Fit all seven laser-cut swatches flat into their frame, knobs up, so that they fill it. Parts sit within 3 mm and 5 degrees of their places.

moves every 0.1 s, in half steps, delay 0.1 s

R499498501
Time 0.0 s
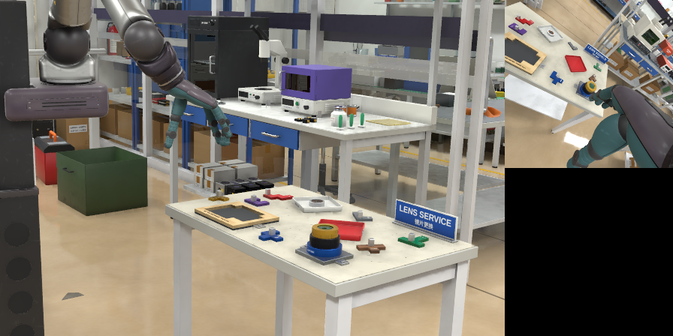C512 R472567617500600500589500546096t515488623i521606624m504606625r487607622l472604602e407463658

Rm500498500
Ri498500500m500481499r500489501l500498501
Ri496500500m500456485r500458494l502476507
Ri495500500m502444462r502436467l506446496
Ri496500500m502457456r503447447l507438468
Rm502480467r502475452l504460454
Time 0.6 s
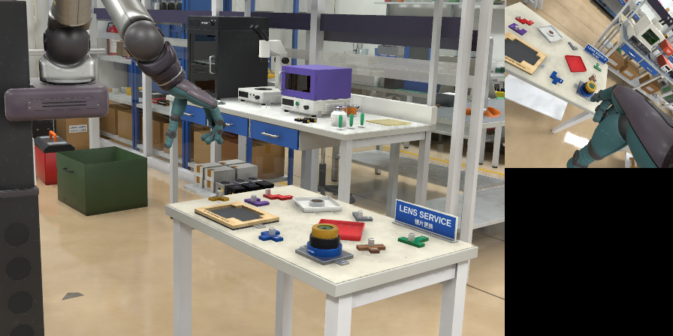C512 R472567617500600500589500546074t515488623i516605624m505549592r489544593l477552599e407463658

Rl502486464
Rm500498493r500500493
Rm500500495r500500498l501500497
Rl501500498 B500498500
Rr500500499l501500498 B500491501
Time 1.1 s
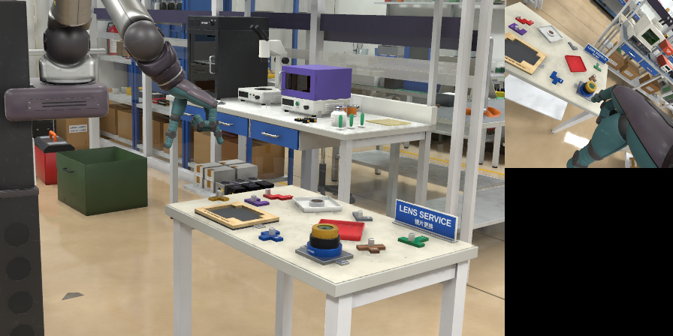C512 R472567617500600500589500546072t515488623i515605624m506543574r490540567l479538563e407463658

B500481503
Rl500500498 B500471504
B500463505
B500456505
Rl500501499 B500449507
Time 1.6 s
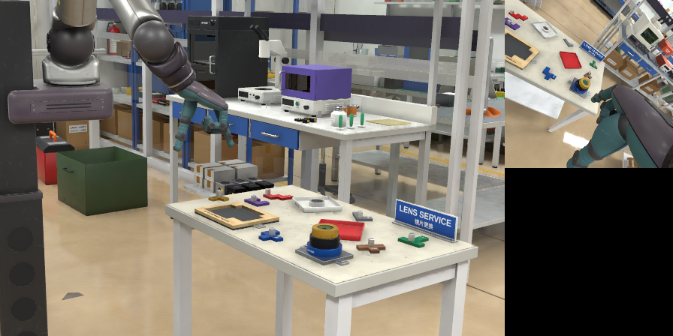C512 R479567607500600500588500547072t515488623i515605624m506544574r490540566l479538561e413463648

B500443507
B500439508
B500436508
B500434509
B500434509
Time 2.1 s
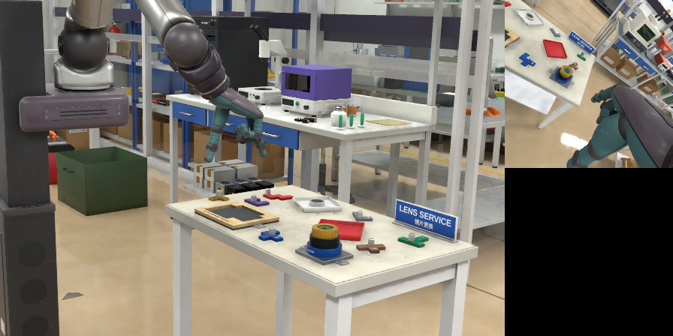C512 R499567579500600500587500550072t515488623i515605624m506544574r490540566l478539560e432463617

B500435509
B500437508
B500441507
B499446507
B499452507
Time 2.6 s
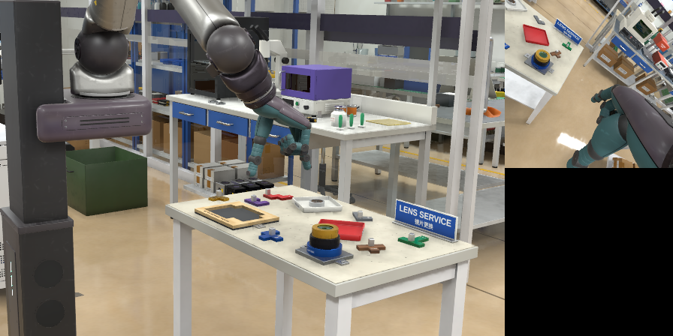C512 R517567554500600500585500552072t515488623i515605624m506544574r490540566l478539560e450463590

B500458506
B500466504
B500475503
B500485502
hold
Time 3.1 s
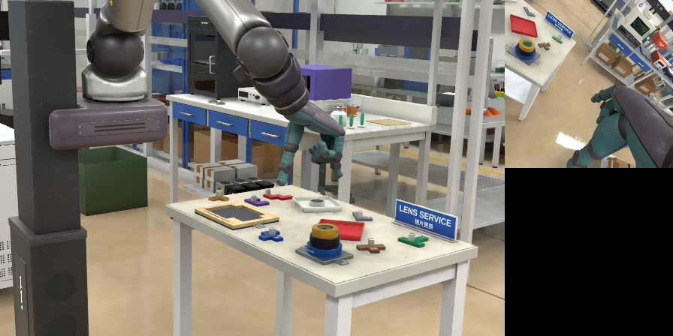C512 R527567542500600500584500554072t515488623i515605624m506544574r490540566l478539560e459462577

hold
hold
hold
R501502499
hold
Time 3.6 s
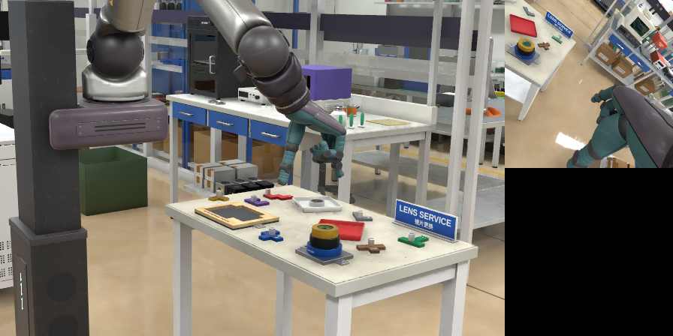C512 R527567543500600500584500554072t515488623i515605624m506544574r490540566l478539560e459463577

hold
hold
R510506519500502500500t500505502i500490502
R521514540500508500500t500512501i500483501
R538526569500518500500t500511501i500484501
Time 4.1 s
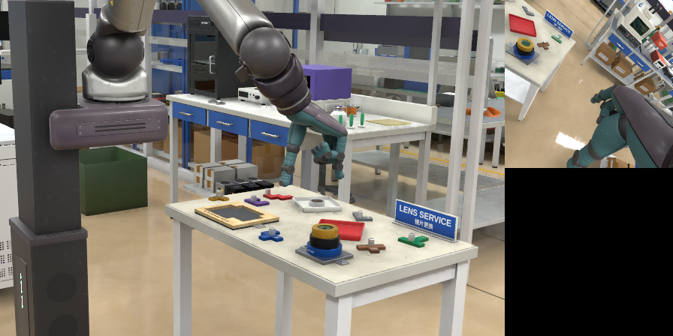C512 R529568545500600500585500552062t515493624i515596626m506544574r490540566l478539560e460463577

R550534588500528500500t500512500i500489500
R560540604500534500500t500511500i500488500
R564544611500538500500t500513500i500488500
R564544614499538499500t500513500i500488500
R564544614499538499500t500511500i500488500
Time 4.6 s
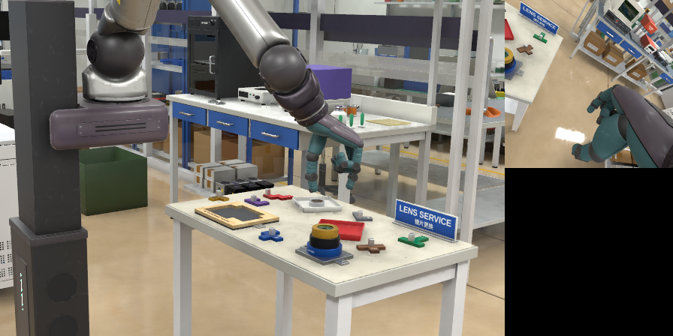C512 R541577565500600501595500531034t515511624i515576625m506544574r490540566l478539560e465460584

R563544613499538499500t500510500i500489500
R563544613500540500500t500509500i500495500
R563544613500540500500t500509500i500496500
R563544613500540500500t500502499i500495499
R563544613499540499500t501512497i502484496m500500498r500501498l501500498e547562475
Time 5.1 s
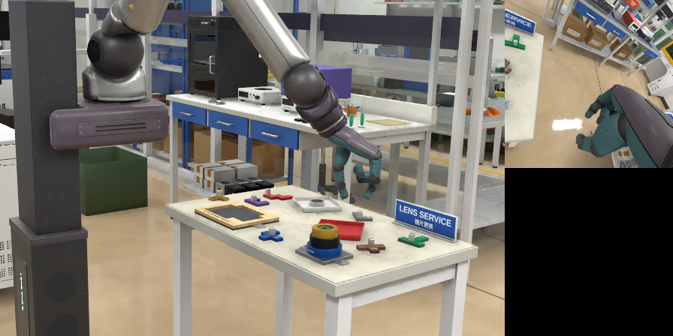C512 R555587588500600501600500503015t515524624i516566626m506543574r490540566l478539560e474465586

R564544611499540499500t500503499i500497499m501500500r500501500l501500500e557572478
R564544611499540499500t501512498i501491497m500500498r500500498l500500498e571574499
R564542611499540499500t499498502i498509502m500500501r500500501l500500501e582570525
R563544613499538499500t500501500i499500500r500500499l500500499e591568549
R564544611499538499500t499495501i498508502m500500502r500500501l500500501e592568566
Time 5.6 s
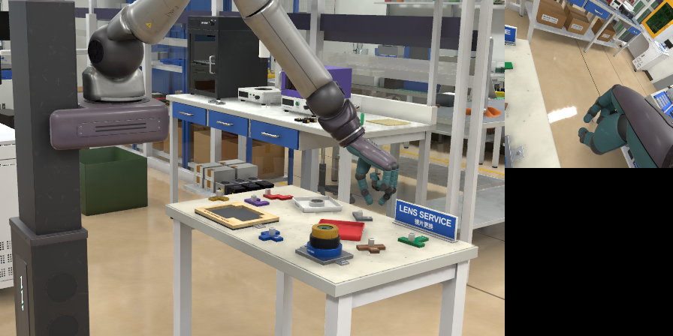C512 R569596612500600500597500474007t515531624i516561624m506544573r490540565l479539559e489479587

R564544611500538500500e591572578
R564544611500540500500e584576586
R563544613500540500500t500499501
R563544613499540499500
R563544613499538499500
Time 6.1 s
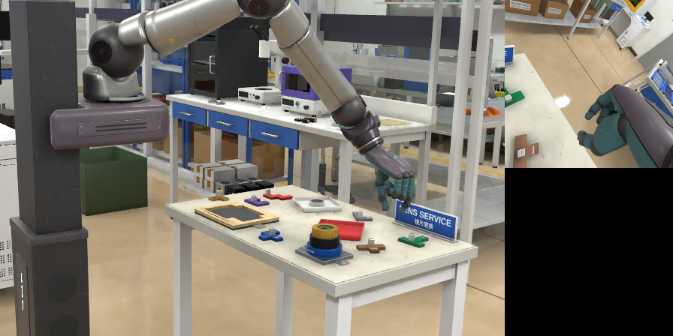C512 R583606635500600500585500448011t515528624i515565625m506544575r490540566l478539560e507495605

R564544611499538499500
R561546608499538499500
R558550603499538499500
R547552588500532500500
R536552567500524500500
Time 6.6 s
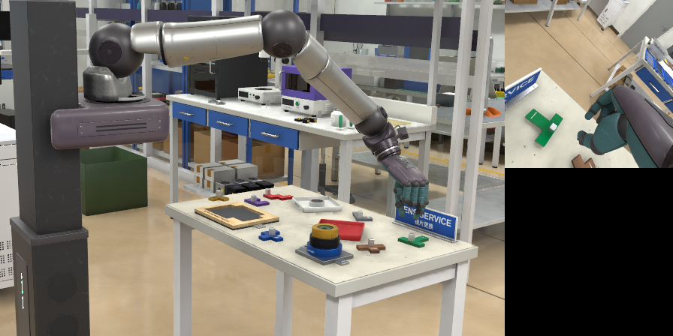C512 R597617657499600500568500427011t515528625i515565625m506544575r490540566l478539560e516517631

R522544541501516499500
R511536521500508497500
R505522507
hold
hold
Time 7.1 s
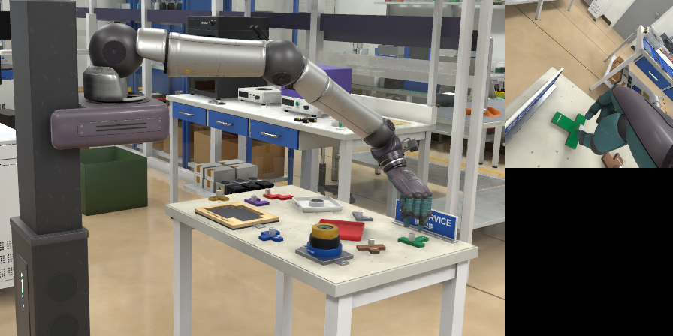C512 R600624663500600500563500422011t515528625i515565625m506544575r490540566l478539560e516528641

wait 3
R497496500
hold
R496496499
hold
hold
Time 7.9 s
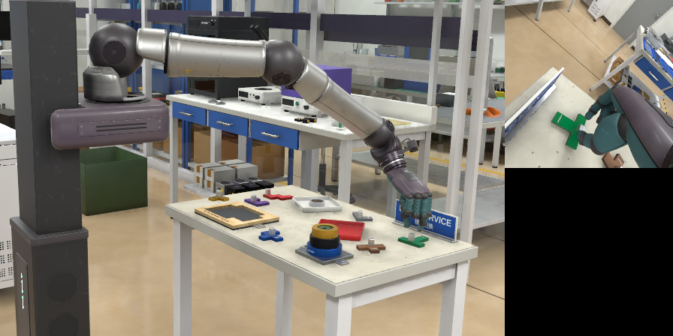C512 R600624663500600500563500422011t515528625i515565625m506544575r490540566l478539560e516528641

hold
R496500499
R493504496
R493512493
R493518493t500502500
R494524495t501506499i501496499m500500498r500500499l501500499
R497524497t500505500i500497501m500500499r500500501l501500500
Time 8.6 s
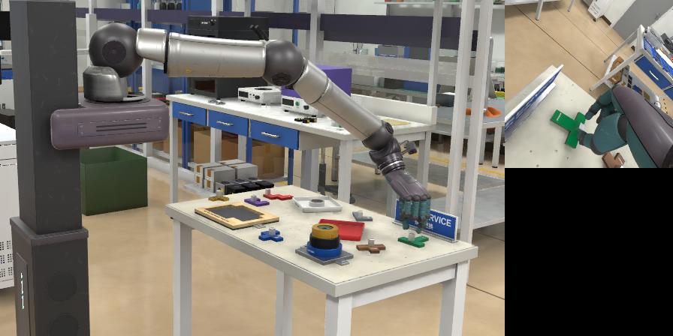C512 R599625662500600500563500422011t515528625i515565625m506544575r490540566l478539560e516528640

R499520499t500505500i500497501r500500501
R497516500t499503500i500497500m500500501r500500501
R497508500500498500500t500504500i501494500
Rt500504500i501494500
Rt500501500i500499500
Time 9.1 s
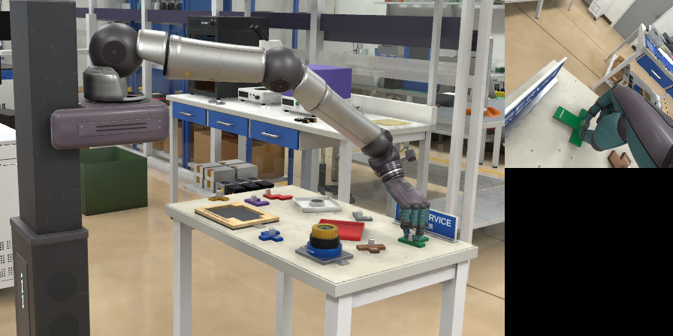C512 R599630662500600500563500423002t515535624i516560626m506544574r490540566l479539560e515531641

Rt500504498i500496498m500500499r500500499l500500499
Rt501507497i501493497m500500497r500500497l500500497
hold
Rt501508498i501492498m500500497r500500497
Rm500500497r500500497l501500498
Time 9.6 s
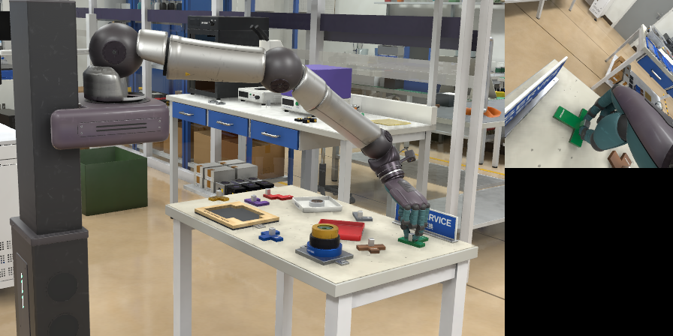C512 R599630662500600500564500423001t515536624i516558625m506544572r490540564l479539557e515531641

R499486499m500500497l501501498
R499466499500498500500m500500497r500500497l501501498
R489444503500486500500m500500497r500500497l500500498
R471428512500464500500
R449430521500444500500m500500497r500501498l500500498
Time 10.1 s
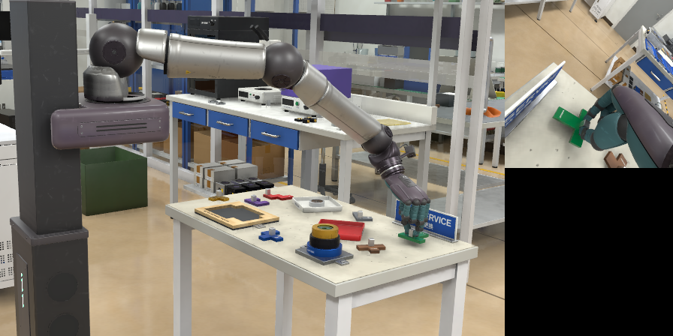C512 R598624662500600500567500426001t515536624i516558626m507544567r490540560l479540554e516523637

R428444530501432499500
R416464534501426499500e487408437
R407480538501424501500m500501498r499501499l500501499e484426443
R403490539501424501500e483440450
R402496541501424501500e483452458
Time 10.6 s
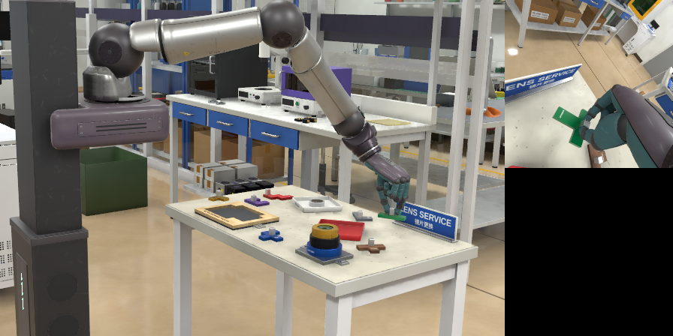C512 R583615669501600500594499467001t515536624i516558626m507545564r490541558l479541552e513503624

R402498541501424501500r500501499e485462460
R403500539501424501500
R406498539503424500500
R406500539503424500500
R407498541503424500500e488490462
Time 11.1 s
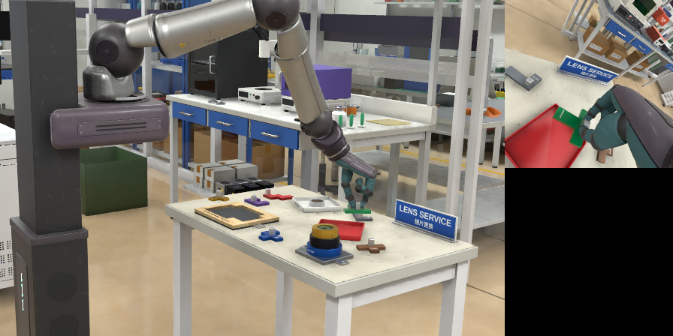C512 R564615678501600501598499522001t515536624i516558626m507545564r490542557l478541552e510497616

R406500542501424501500e491498468
R406498542501424501500
R406498539501424501500
R406498539501422501500
R406500539501424501500
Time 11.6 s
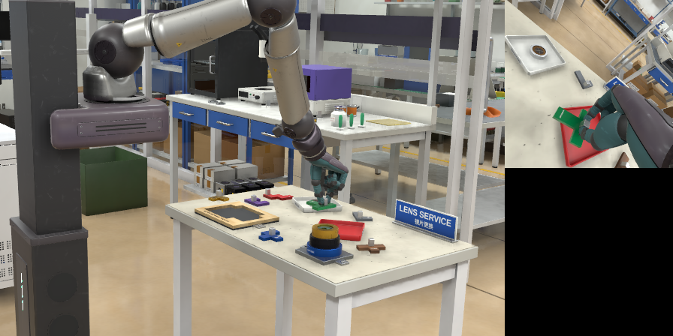C512 R544615687500600502571499570001t515536624i516558626m507545564r490542557l478541552e509495611

R407498541501424501500
R407498541501424501500
R407498541501424501500
R406500539501424501500
R406500539501424501500
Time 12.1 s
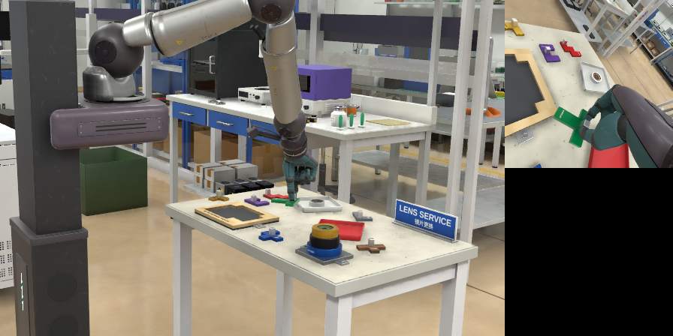C512 R525615695498600502523499597001t515536624i516558626m507545564r490542557l478541552e509494615

R407502541501424501500
R407504541500424503500e509500567
R409510539500424503500e510506576
R413520537500428503500
R424532531501436501500
